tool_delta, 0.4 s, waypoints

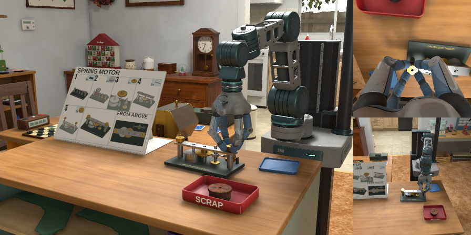R 154 339 1105, 0 100 0, -28 0 96, 20, tips 0 -19 157, 20 0 157, 0 20 156, -19 0 157. Base. Camera 423, 0 23 97, 100 1 0

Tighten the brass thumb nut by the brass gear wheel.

R500500499501501582505t500496500i503500500m500503500r497500500 B500500500
